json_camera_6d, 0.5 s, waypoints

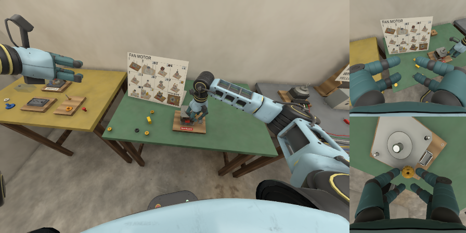R 115 1 631, 1 61 79, 92 -32 23, 30, tips 19 -23 131, 19 23 132, -19 13 129, -19 -13 129. L -302 -153 374, 35 -24 90, 90 34 -26, 24, tips 19 20 109, 19 -20 109, -19 -20 109, -19 20 109. Base. Camera 1442, 0 -61 -79
{"right": {"position": [0.115, 0.001, 0.631], "rotation": [-0.395, -0.729, 0.560, 0.919, -0.317, 0.235], "gripper": 0.030, "thumb": [0.019, -0.023, 0.131], "index": [0.019, 0.023, 0.132], "middle": [-0.019, 0.013, 0.129], "ring": [-0.019, -0.013, 0.129]}, "left": {"position": [-0.302, -0.153, 0.374], "rotation": [0.244, -0.909, -0.339, 0.904, 0.340, -0.261], "gripper": 0.024, "thumb": [0.019, 0.020, 0.109], "index": [0.019, -0.020, 0.109], "middle": [-0.019, -0.020, 0.109], "ring": [-0.019, 0.020, 0.109]}, "base": [0.000, 0.000, 0.000]}

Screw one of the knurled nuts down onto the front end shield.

{"right": {"position": [0.127, -0.015, 0.643], "rotation": [-0.993, 0.099, -0.070, -0.121, -0.790, 0.601], "gripper": 0.028, "thumb": [0.019, -0.022, 0.131], "index": [0.019, 0.023, 0.132], "middle": [-0.019, 0.021, 0.131], "ring": [-0.019, -0.021, 0.131]}, "left": {"position": [-0.302, -0.153, 0.374], "rotation": [0.244, -0.909, -0.337, 0.904, 0.339, -0.261], "gripper": 0.024, "thumb": [0.019, 0.020, 0.109], "index": [0.019, -0.020, 0.109], "middle": [-0.019, -0.020, 0.109], "ring": [-0.019, 0.021, 0.109]}, "base": [0.000, 0.000, 0.000]}
